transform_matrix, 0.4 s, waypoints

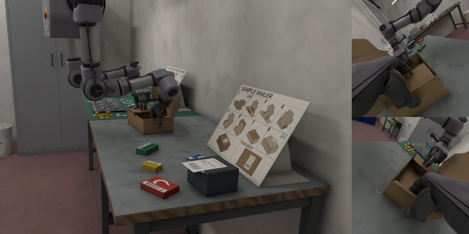R 370 -118 48, 3 1 -100, 0 100 1, 32, tips 15 23 124, 23 70 125, 5 70 125, -11 39 65, -27 37 59. L 371 103 81, -1 -33 -94, 1 94 -33, 57, tips 15 -11 124, 24 -84 125, 5 -82 125, -11 -40 66, -27 -38 60. Base. Camera -214 -1432 420, 45 86 -23, 89 -46 3
right matrix: -1.000 0.002 0.031 0.370 0.003 1.000 0.014 -0.118 -0.031 0.014 -0.999 0.048; gripper: 0.032; thumb: 0.015 0.023 0.124; index: 0.023 0.070 0.125; middle: 0.005 0.070 0.125; ring: -0.011 0.039 0.065; little: -0.027 0.037 0.059
left matrix: -1.000 0.010 -0.008 0.371 0.012 0.942 -0.334 0.103 0.004 -0.334 -0.943 0.081; gripper: 0.057; thumb: 0.015 -0.011 0.124; index: 0.024 -0.084 0.125; middle: 0.005 -0.082 0.125; ring: -0.011 -0.040 0.066; little: -0.027 -0.038 0.060
base: 0.000 0.000 0.000

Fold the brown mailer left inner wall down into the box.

right matrix: -1.000 0.002 0.001 0.366 0.002 1.000 0.010 -0.118 -0.001 0.010 -1.000 0.037; ring: -0.011 0.041 0.072
left matrix: -1.000 0.016 -0.010 0.370 0.018 0.978 -0.210 0.098 0.006 -0.210 -0.978 0.062; gripper: 0.058; thumb: 0.015 -0.010 0.124; index: 0.024 -0.083 0.125; middle: 0.005 -0.084 0.126
